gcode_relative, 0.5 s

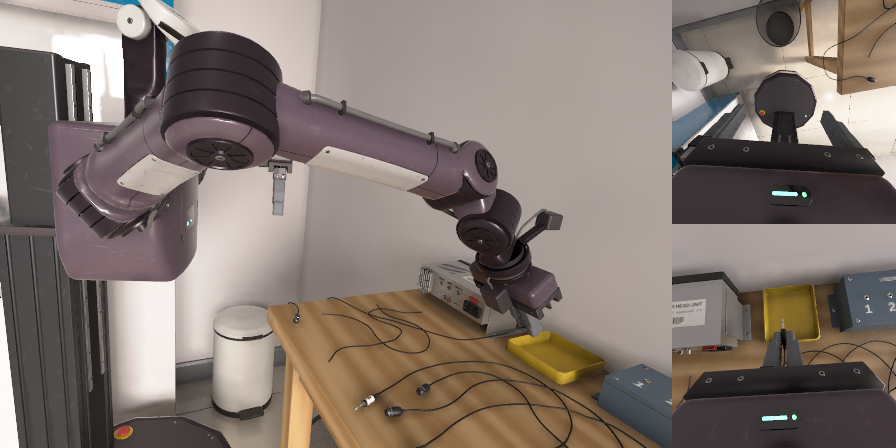R 685 -318 66, 59 17 -79, 28 -96 0, 7. L 306 33 164, 0 0 -100, 0 -100 0, 110. Base. Camera 282 -794 322, 18 96 -23, 98 -16 9

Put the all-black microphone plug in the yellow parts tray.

T1 G91 G1 X57.4 Y-1.2 Z-34.3 A0.0 B0.0 C0.0 S0.0
T2 G91 G1 X0.4 Y0.4 Z-0.1
